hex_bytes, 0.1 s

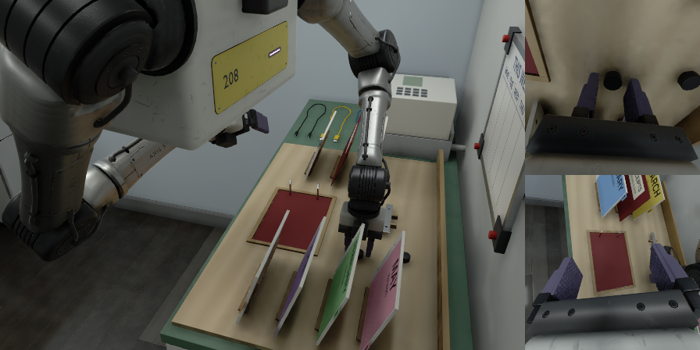R -49 436 904, 55 55 63, 83 -47 -31, 94. L 210 673 777, 0 100 0, 95 0 -32, 36. Base. Camera 721, -1 52 85, 100 2 0

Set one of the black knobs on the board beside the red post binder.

8008008008008008000008007FF84C7F67F97FBFEA800800800
